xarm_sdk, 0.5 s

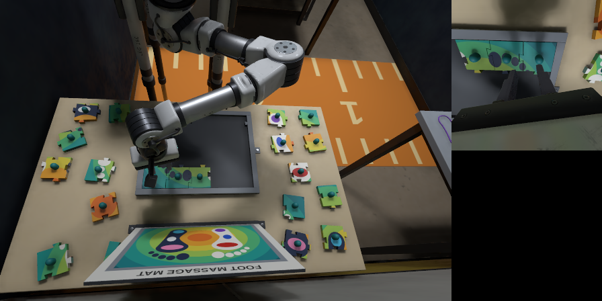R 635 -35 76, 0 0 -100, 25 -97 0, 36. Base. Camera 880 69 711, -43 13 -89, 5 99 12
arm.set_servo_cartesian([634.8, -34.9, 75.8, -179.9, -0.1, 14.8])
arm.set_gripper_position(276)
base.move(0.0, 0.0, 0.0)

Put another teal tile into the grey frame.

arm.set_servo_cartesian([622.6, -180.9, 74.8, -179.9, 0.2, -2.5])
base.move(-0.2, 0.0, 0.0)
